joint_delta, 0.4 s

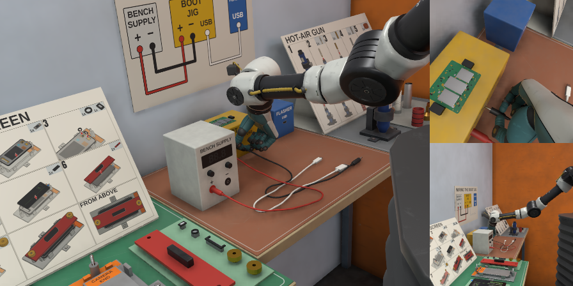R joints 27 38 45 22 -65 107, 455 -631 35, 51 24 -83, -42 -77 -48, 0, tips 19 35 107, 19 55 108, 7 45 63, -10 43 56, -22 42 51. Torso joints 439. Base. Camera 186 374 514, 29 -87 -40, -96 -28 -9

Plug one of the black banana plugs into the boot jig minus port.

R513497482494507494500t501510495i502490493m500500500r500500500l501499501 B500500500
